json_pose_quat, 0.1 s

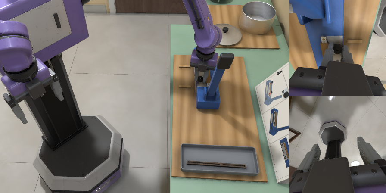R 396 -153 371, 0 0 -100, 0 -100 0, 94. L 463 435 88, 0 0 -100, -85 -53 0, 22. Base. Camera 916 -250 957, -48 41 -78, 67 74 -3
{"right": {"position": [0.396, -0.153, 0.371], "rotation": [0.000, -1.000, 0.000, 0.000], "gripper": 0.094}, "left": {"position": [0.463, 0.435, 0.088], "rotation": [0.001, -0.874, 0.485, 0.002], "gripper": 0.022}, "base": [0.000, 0.000, 0.000]}

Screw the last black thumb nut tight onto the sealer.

{"right": {"position": [0.395, -0.153, 0.371]}, "left": {"position": [0.464, 0.436, 0.088], "rotation": [0.001, -0.682, 0.732, 0.001], "gripper": 0.000}}
